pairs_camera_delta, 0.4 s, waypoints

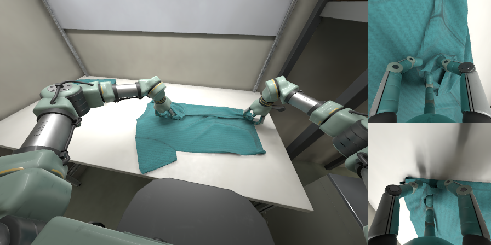R 384 -25 698, 7 47 88, -69 66 -30, 35, tips 0 -25 147, 22 13 147, -22 13 147. L -103 -55 727, 8 37 92, 9 -93 37, 35, tips 0 26 147, 22 -12 147, -22 -13 146. Base. Camera 497, 0 -72 -70

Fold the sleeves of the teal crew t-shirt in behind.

R: position x=+1 y=-7 z=-10 rotation rx=-1.6 ry=-1.1 rz=-1.0 grip=+2 thumb thumb_x=+0 thumb_y=-1 thumb_z=+0 index index_x=+1 index_y=+0 index_z=+0 middle middle_x=-1 middle_y=+0 middle_z=+0 | L: position x=-1 y=-3 z=-6 rotation rx=-1.2 ry=-0.4 rz=-0.4 grip=+5 thumb thumb_x=+0 thumb_y=+2 thumb_z=+0 index index_x=+2 index_y=-2 index_z=+0 middle middle_x=-3 middle_y=-1 middle_z=+0 | base forward=+0 left=+0 turn_left=+0.0
